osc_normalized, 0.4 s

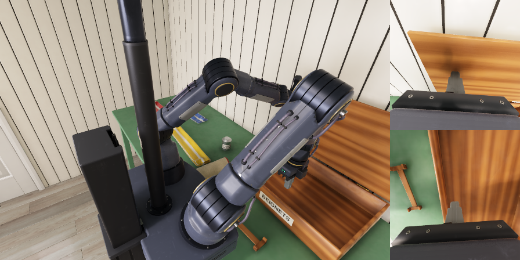R 448 -168 150, 2 0 -100, 100 -1 2, 0. L 707 1 361, 91 0 -42, 0 -100 0, 0. Base. Camera -172 -469 794, 44 71 -55, 85 -53 -1

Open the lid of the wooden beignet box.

[-0.049, 0.009, -0.207, 0.006, 0.027, 0.000, 1.00, 0.000, 0.000, 0.000, 0.000, 0.000, 0.000, 1.00, 0.000, 0.000, 0.000]
